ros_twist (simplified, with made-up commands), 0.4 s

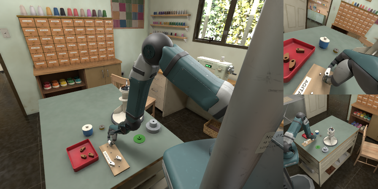R 433 392 26, -9 34 -94, 95 32 2, 16, tips 16 25 124, 15 67 126, 7 43 71. Base. Camera -176 328 635, 87 -16 -46, -17 -99 2

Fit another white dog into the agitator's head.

twist: {linear: {x: 0.000, y: 0.002, z: -0.002}, angular: {x: -0.23, y: -0.10, z: 0.30}}
gripper: {position: 0.001}
thumb: {thumb_x: 0.000, thumb_y: 0.000, thumb_z: 0.000}
index: {index_x: 0.000, index_y: 0.000, index_z: 0.000}
middle: {middle_x: 0.000, middle_y: 0.000, middle_z: 0.000}
cmd_vel: {linear: {x: 0.000, y: 0.000}, angular: {z: 0.000}}
